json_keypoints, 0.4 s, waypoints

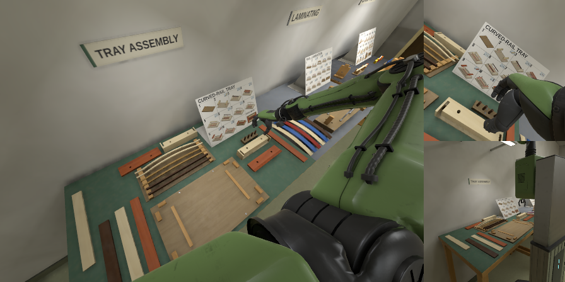R 491 -460 173, 2 1 -100, 98 21 2, 51, tips 15 14 124, 24 80 125, 6 80 125, -10 40 66. Base. Head -23 51. Camera 119 -29 710, 57 -24 -78, -39 -92 0
{"arm": {"points": [488.2, -460.4, 292.6, 455.8, -467.3, 171.8, 525.6, -451.9, 173.4], "thumb": [15.0, 13.7, 124.4], "index": [23.6, 80.1, 125.1], "middle": [6.1, 80.3, 125.4], "ring": [-9.9, 40.4, 66.3]}, "base": [0.0, 0.0, 0.000], "head": [-0.399, 0.899]}

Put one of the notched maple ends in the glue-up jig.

{"arm": {"points": [489.3, -460.7, 193.9, 456.8, -467.5, 73.1, 526.9, -452.1, 74.7], "thumb": [15.1, 13.5, 124.4], "index": [23.7, 79.9, 125.3], "middle": [6.0, 80.5, 125.4], "ring": [-9.7, 40.4, 66.5]}}
